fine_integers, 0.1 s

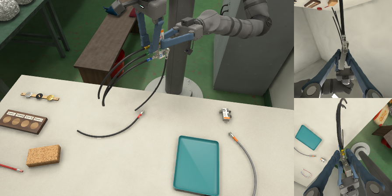R 674 -83 317, 1 -1 -100, -66 -76 0, 21. L 636 -50 303, 75 -65 13, 61 75 25, 16. Camera 1228 13 753, -61 -13 -78, -16 99 -4
67370,-8340,31745,29343,-10959,255,2055,63618,-5036,30326,6831,12861,-3807,1642

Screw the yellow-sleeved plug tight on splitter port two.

66776,-7755,31518,29554,-11022,-898,2055,63445,-5181,30347,2402,14776,-9040,23
